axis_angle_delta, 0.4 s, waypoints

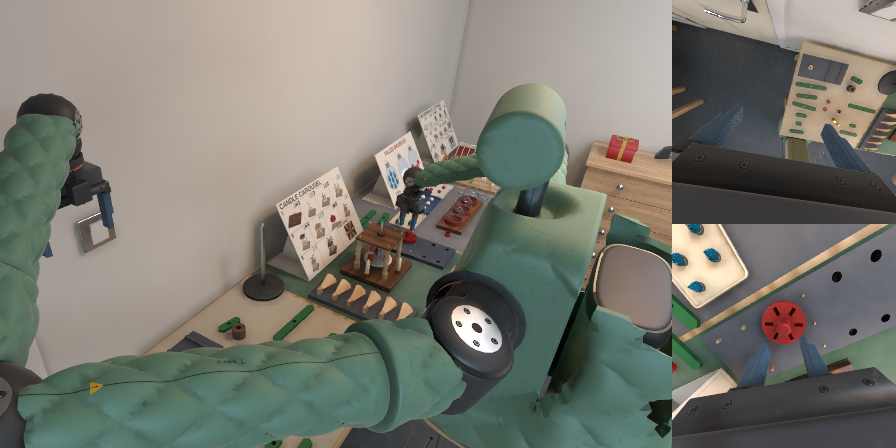R 559 -844 90, 0 0 -100, -97 24 0, 42. L 742 363 574, 0 0 -100, 0 -100 0, 110. Base. Camera -8 764 1051, 42 -75 -50, -85 -52 6

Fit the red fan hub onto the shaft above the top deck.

right position: -0.6 -1.3 -3.1; rotation: 0.09 -0.03 1.00 0.3
left position: 0.0 -0.1 0.0
base: 0.0 0.0 0.0
